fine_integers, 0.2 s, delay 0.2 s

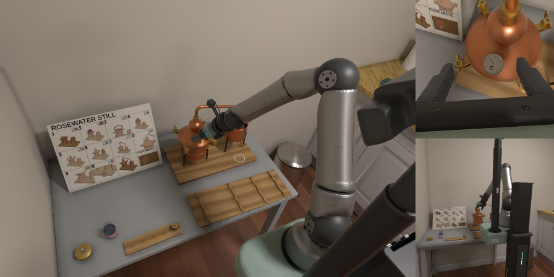R 592 124 261, 57 26 -78, 41 -91 -1, 82. Base. Camera -132 495 1038, 62 -35 -70, -41 -91 9
59206,12425,26100,-27693,-5908,-9773,8231,0,0,0

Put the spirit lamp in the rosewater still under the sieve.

54305,20909,24780,-28135,-2415,-11534,8231,15,-1,0
